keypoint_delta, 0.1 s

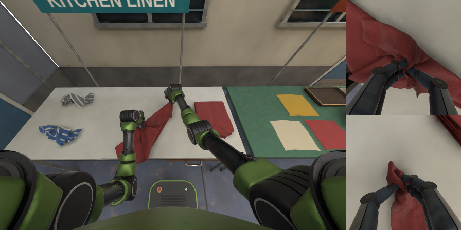R -7 745 655, 14 98 16, 74 0 -67, 0, tips 0 -12 143, 12 3 146, -12 3 145. L -231 751 426, -3 100 1, 26 0 97, 0, tips 0 14 143, 12 1 145, -12 2 144. Base. Head 0 55. Camera 1632, 0 82 57, 100 0 0

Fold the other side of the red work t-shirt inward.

R500497498t500527484i500475485m500480488 L498497501502500506499500498t500473486i500522486m500520488 B500500500 E500499
